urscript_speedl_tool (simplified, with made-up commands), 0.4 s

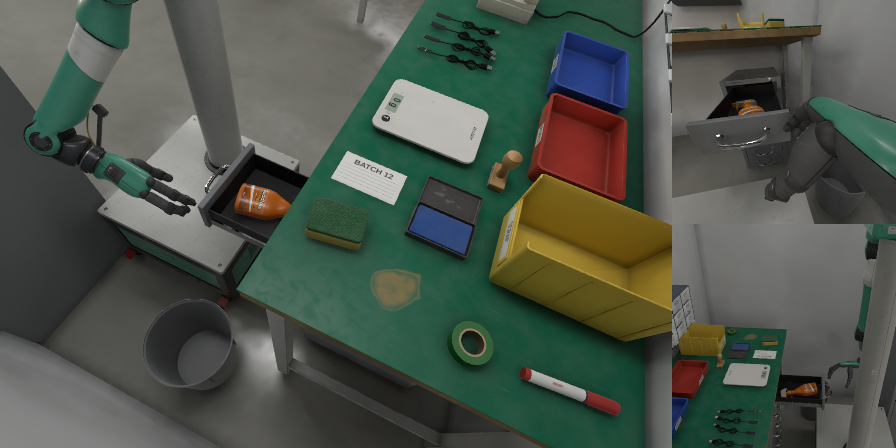R -319 775 531, 56 78 27, 63 -18 -76, 100, tips 22 -2 153, 30 118 155, 6 118 154. Camera 1339, 9 86 51, 99 -11 0

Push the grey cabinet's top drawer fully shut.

speedl(in_tool([0.014, -0.006, 0.010, -0.08, 0.04, -0.08]), a=5)
rq_move(41)
set_thumb([0.000, 0.000, 0.000])
set_index([0.000, 0.000, 0.000])
set_middle([0.000, 0.000, 0.000])
